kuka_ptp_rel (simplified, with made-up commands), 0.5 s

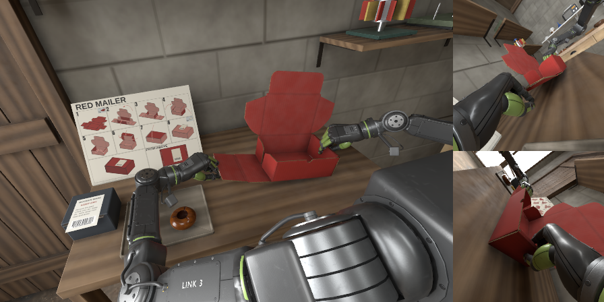R joints 46 57 -53 111 96 -36 -52, 480 -117 892, 42 33 -85, 13 90 41, 0, tips 12 38 122, 17 55 124, 7 47 62, -10 43 56, -22 42 51. L joints 30 53 -22 76 136 -74 -82, 488 266 899, 18 -68 -71, -20 68 -70, 0, tips 14 -39 125, 18 -50 125, 6 -44 70, -10 -41 62, -21 -40 56. Torso joints 358. Base. Camera -64 351 1379, 80 -17 -57, -26 -96 -8

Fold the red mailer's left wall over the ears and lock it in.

R: PTP_REL {A1 7.13, A2 -3.29, A3 -4.43, A4 1.74, A5 -13.92, A6 -8.21, A7 12.81}
L: PTP_REL {A1 -1.30, A2 -1.06, A3 1.33, A4 1.71, A5 1.39, A6 1.40, A7 0.12}
L: SET_thumb({thumb_x -0.3, thumb_y 6.5, thumb_z 0.2})
L: SET_index({index_x -0.6, index_y -6.3, index_z 0.7})
L: SET_middle({middle_x 0.0, middle_y 0.1, middle_z 3.0})
L: SET_ring({ring_x 0.1, ring_y 0.3, ring_z 2.5})
L: SET_little({little_x -0.3, little_y 0.0, little_z 2.8})
